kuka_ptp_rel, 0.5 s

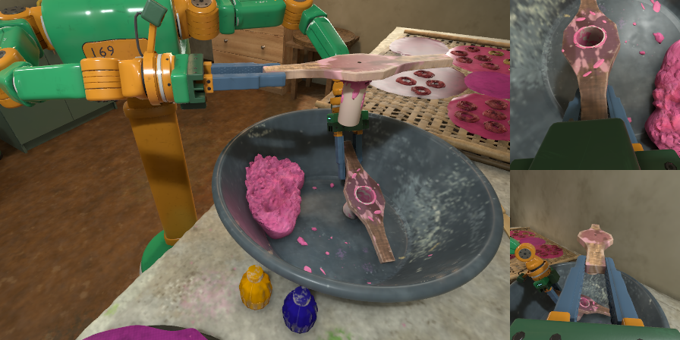R joints 83 -5 -77 59 -36 25 -66, 418 256 370, 8 100 -4, 100 -8 0, 25. L joints 67 99 -95 88 108 -36 -26, 338 461 87, 48 -2 -88, -6 -100 -1, 26. Torso joints 738. Camera 825 144 537, -76 15 -63, 21 98 -2

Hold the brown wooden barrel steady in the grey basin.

R: PTP_REL {A1 -0.01, A2 -0.03, A3 0.01, A4 -0.06, A5 0.01, A6 0.03, A7 -0.02}
R: GRIP(0.2)
L: PTP_REL {A1 -1.94, A2 -2.50, A3 2.95, A4 0.36, A5 -8.14, A6 -9.96, A7 9.48}
L: GRIP(0.1)
